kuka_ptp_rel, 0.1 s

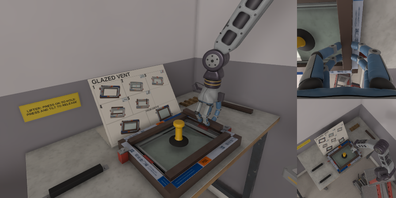R joints -37 27 123 -3 27 105, 646 277 81, 7 2 -100, 41 -91 0, 19, tips 18 -18 145, 18 17 146, -18 18 145, -18 -17 145. Torso joints 445. Base. Camera 107 625 429, 91 -18 -37, -22 -97 -6

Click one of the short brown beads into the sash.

PTP_REL {A1 0.10, A2 0.42, A3 0.20, A4 0.23, A5 -0.69, A6 -0.29}
GRIP(4.4)
